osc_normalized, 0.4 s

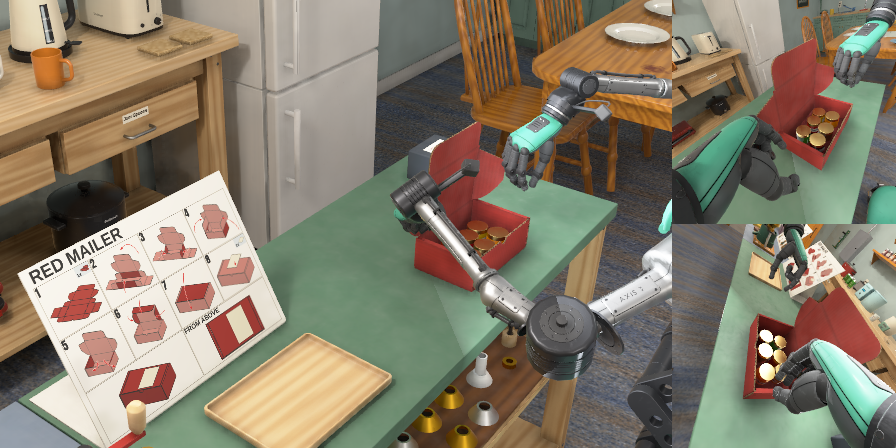R 477 -111 968, -1 5 -100, 51 86 4, 8, tips 15 35 124, 21 59 125, 4 58 125, -12 59 121, -28 61 109. L 521 184 975, -26 -40 -88, -77 64 -6, 26, tips 15 -18 124, 15 -75 125, 6 -43 74, -10 -40 66, -21 -39 60. Base. Camera -76 1454 1805, 47 -72 -50, -83 -55 1

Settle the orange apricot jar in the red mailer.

[0.042, 0.168, -0.119, -0.160, -0.203, 0.264, 0.82, 0.000, 0.000, 0.000, 0.000, 0.000, 0.000, 0.000, 0.000, 0.000, 0.000, 0.000, 0.000, 0.000, 0.000, 0.000, 0.120, 0.089, 0.001, -0.299, 0.157, 0.263, 0.46, 0.000, 0.000, 0.000, 0.000, 0.000, 0.000, 0.000, 0.000, 0.000, 0.000, 0.000, 0.000, 0.000, 0.000, 0.000, 0.000, 0.000, 0.000]
